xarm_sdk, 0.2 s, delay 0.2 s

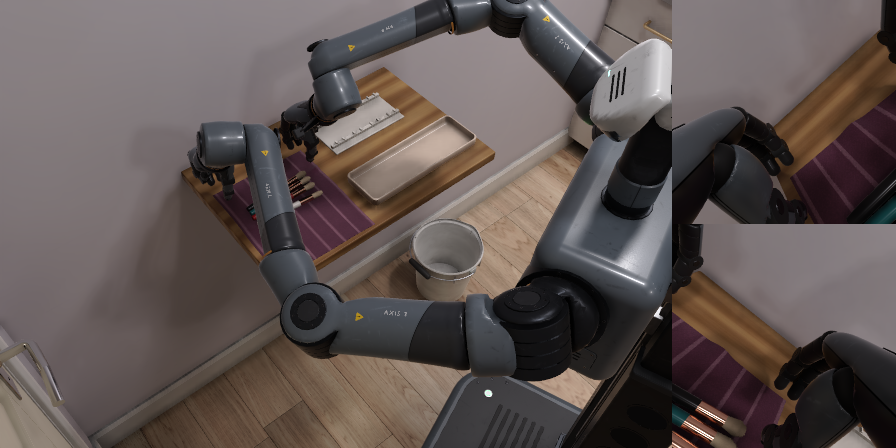R 655 -83 902, -2 1 -100, 94 -34 -2, 37, tips 17 20 123, 26 73 124, 6 73 125, -13 41 66. L 734 82 902, -4 3 -100, -89 45 5, 37, tips 17 -20 124, 26 -74 124, 6 -73 124, -13 -40 67. Base. Camera 61 722 1887, 34 -53 -78, -85 -52 -1
right.set_servo_cartesian([654.9, -82.8, 902.3, -178.8, -0.3, 70.2])
right.set_gripper_position(324)
right.move_thumb(16.7, 20.2, 123.3)
right.move_index(25.9, 73.4, 124.4)
right.move_middle(5.6, 73.2, 124.9)
right.move_ring(-13.1, 40.5, 66.3)
left.set_servo_cartesian([734.5, 82.2, 902.0, 177.1, 0.3, -116.6])
left.set_gripper_position(325)
left.move_thumb(17.0, -20.2, 123.6)
left.move_index(26.0, -73.6, 124.4)
left.move_middle(5.6, -73.4, 124.3)
left.move_ring(-13.1, -40.4, 66.7)
base.move(0.0, 0.0, 0.0)

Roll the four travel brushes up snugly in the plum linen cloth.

right.set_servo_cartesian([660.3, -94.4, 876.5, -176.8, -0.6, 70.7])
right.set_gripper_position(325)
right.move_thumb(16.8, 20.1, 123.3)
right.move_index(25.9, 73.0, 124.4)
right.move_middle(5.6, 72.8, 124.9)
right.move_ring(-13.2, 40.5, 66.4)
left.set_servo_cartesian([732.3, 76.8, 874.1, 177.1, 0.3, -116.1])
left.set_gripper_position(326)
left.move_thumb(17.1, -20.0, 123.6)
left.move_index(25.8, -73.1, 124.5)
left.move_middle(5.6, -74.0, 124.4)
left.move_ring(-13.1, -40.4, 67.0)
